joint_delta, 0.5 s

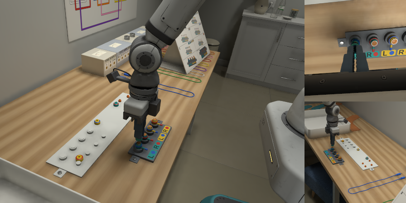R joints -18 35 116 0 30 22, 510 143 70, 0 0 -100, -8 -100 0, 4. Torso joints 439. Base. Camera 375 597 464, 20 -83 -52, -95 -29 10

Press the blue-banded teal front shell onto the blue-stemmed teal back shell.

R499516503501481500496 B500500500
